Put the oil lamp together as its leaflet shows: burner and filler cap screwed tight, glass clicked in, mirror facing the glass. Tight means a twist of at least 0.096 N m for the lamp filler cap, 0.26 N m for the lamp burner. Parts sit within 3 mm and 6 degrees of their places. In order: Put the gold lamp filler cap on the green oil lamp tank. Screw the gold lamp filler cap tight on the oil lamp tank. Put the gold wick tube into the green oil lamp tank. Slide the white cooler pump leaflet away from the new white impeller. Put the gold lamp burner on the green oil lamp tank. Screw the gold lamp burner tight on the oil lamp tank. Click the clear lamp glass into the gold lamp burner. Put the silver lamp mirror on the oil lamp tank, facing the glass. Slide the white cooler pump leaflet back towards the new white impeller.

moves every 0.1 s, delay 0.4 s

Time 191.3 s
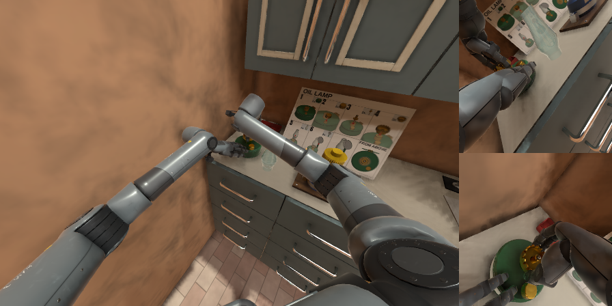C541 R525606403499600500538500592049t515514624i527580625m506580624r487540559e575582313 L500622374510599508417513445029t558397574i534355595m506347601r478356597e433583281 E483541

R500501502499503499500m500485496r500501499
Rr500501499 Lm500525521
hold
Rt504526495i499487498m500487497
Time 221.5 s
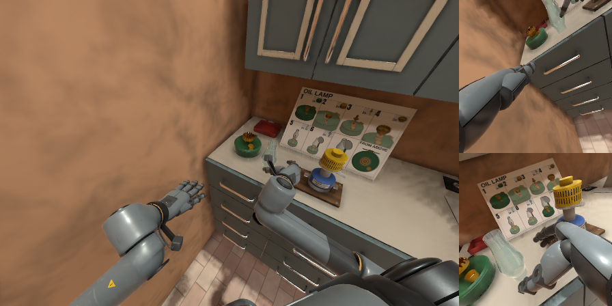C541 R549609351482559579597500522085t517496623i528597625m506598624r487540567e598610254 L468618310503599514472514405029t558397574i534355595m506347602r478356597e403608219 E483541

L500501500
hold
hold
R500499500
R501498499
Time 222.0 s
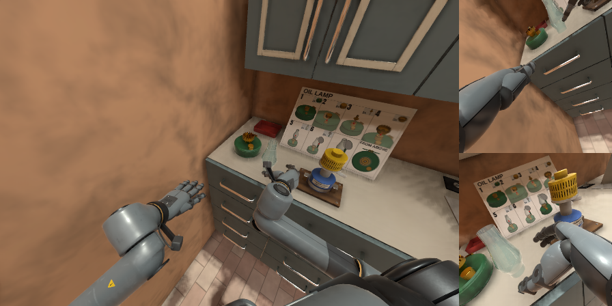C541 R549612350482557580598500521085t517496623i528597625m506598624r487540567e598611251 L468618310503599514472514405029t558397574i534355595m506347602r478356597e403608219 E483541

R501498498
hold
hold
R499500512t500503500m500499500
R498501523t500504501
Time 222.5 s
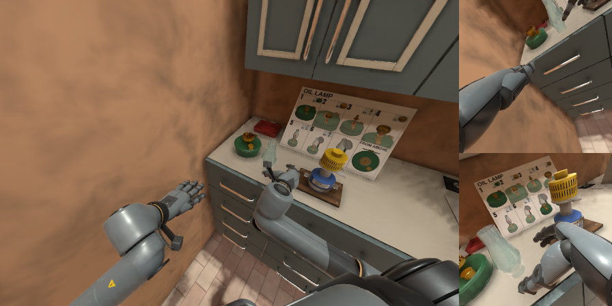C541 R549612350482557580598500521085t517496623i528597625m506598624r487540567e598610251 L468618310503599514472514405029t558397574i534355595m506347602r478356597e403608219 E483541

R496502527t500510501i500496500m500496500r500500498
R496501526t500501500i500499500m500499500r500500499e492502521
R496500523t500506500i500498500m500497500e493500520
R497500521t499496499m500499500r500500501e493500518
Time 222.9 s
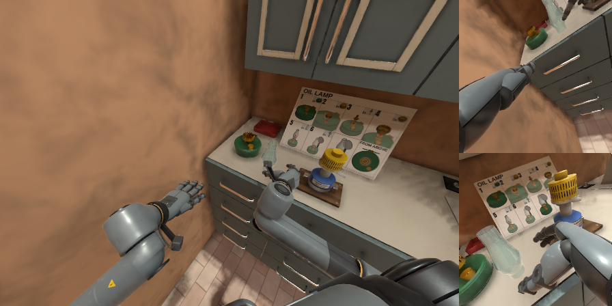C541 R549612351482557580598500521084t517497623i528597625m506597624r487540567e597611253 L468618310503599514472514405029t558397574i534355595m506347602r478356597e402608219 E483541

R497500519e492501515
R497499516e493500513
R498499509t500498500
R499500503
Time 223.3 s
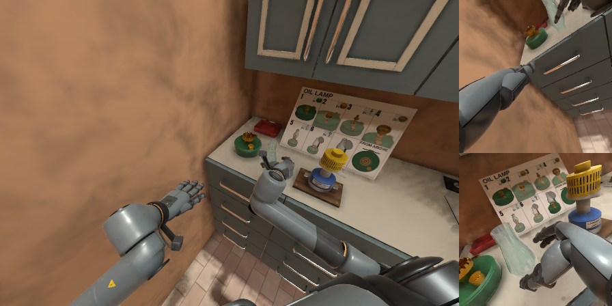C541 R547612362483557580598500521076t517502624i528595625m506595624r487540566e593612261 L468618310503599514472514405029t558397574i534355595m506347602r478356597e403608219 E483541

hold
hold
R500500501t500504500i500498500m500497500
R501500502t500510500i499493500m500491500
